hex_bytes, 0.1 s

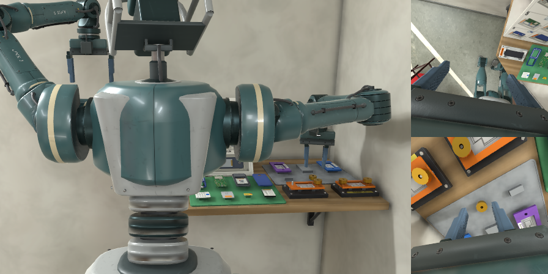R 379 394 1250, 0 100 0, -98 0 20, 46. L -356 105 1205, 0 100 0, 100 0 4, 110. Base. Camera 1312, 0 23 97, 100 -1 0

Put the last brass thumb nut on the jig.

7DC8037FA80280978B93D800800800800800800000800800800
